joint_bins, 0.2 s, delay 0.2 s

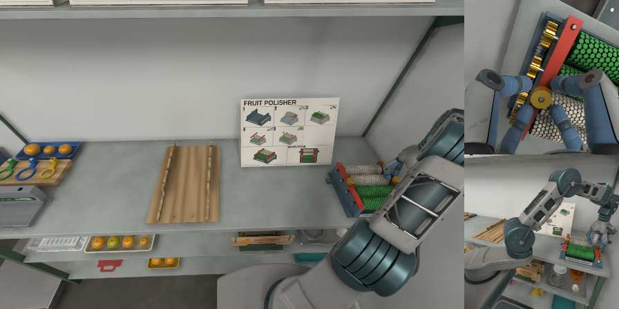R joints 61 -11 38 76 0 65 -116, 442 -501 94, 0 0 -100, 40 92 0, 43, tips 0 -31 157, 31 0 157, 0 31 157, -31 0 158. Torso joints 586. Base. Camera 20 159 718, 68 -4 -73, -5 -100 0

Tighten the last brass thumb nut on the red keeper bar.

128 128 128 128 128 128 128 15 128 133 124 119 128 122 128 118 122 138 128 122 128 128 128 128
